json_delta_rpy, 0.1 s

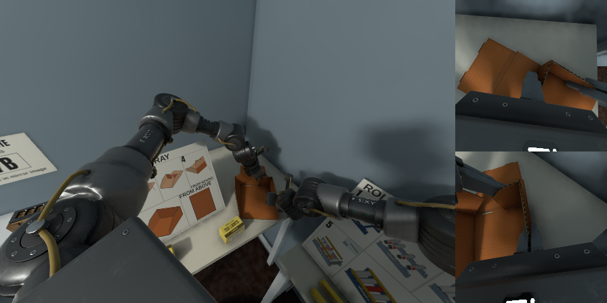R 585 158 27, 56 40 -73, 58 -81 -1, 2. L 634 245 44, 41 -29 -86, -59 -81 0, 0. Base. Head 38 38. Camera 118 54 606, 63 48 -61, 61 -79 0

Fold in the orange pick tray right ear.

{"right": {"grip": 0.00}, "left": {"position": {"x": -7.9, "y": -10.5, "z": -0.7}, "rotation": {"roll": 0.1, "pitch": 0.4, "yaw": -1.4}}}
